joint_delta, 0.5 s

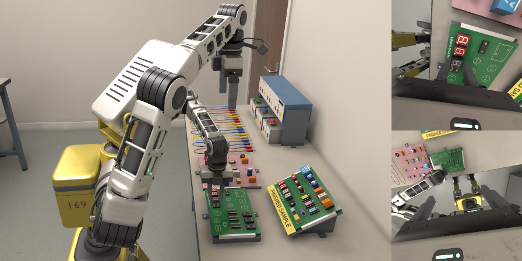R joints 160 -12 -130 48 -8 110 -132, 338 52 476, 0 0 -100, 0 -100 0, 110. L joints 93 49 -104 126 84 -79 -15, 342 162 46, 1 0 -100, 100 -4 1, 31. Torso joints 413. Base. Camera 149 -753 793, 11 88 -46, 99 -12 1

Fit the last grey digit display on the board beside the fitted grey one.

R500500500501500500500500 L506567525463527477723500
